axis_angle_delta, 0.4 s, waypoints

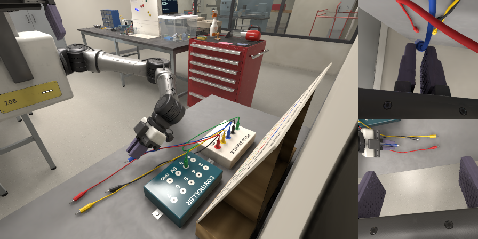R 520 -10 429, 42 0 -91, 0 -100 0, 94. L 575 123 82, -21 -73 -65, 96 -27 0, 10. Camera 961 -95 481, -56 62 -55, 75 67 0

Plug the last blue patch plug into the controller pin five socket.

right position: 0.0 0.0 0.0
left position: 5.5 0.8 4.3; rotation: 0.79 -0.34 -0.52 31.5; gripper: 0.0
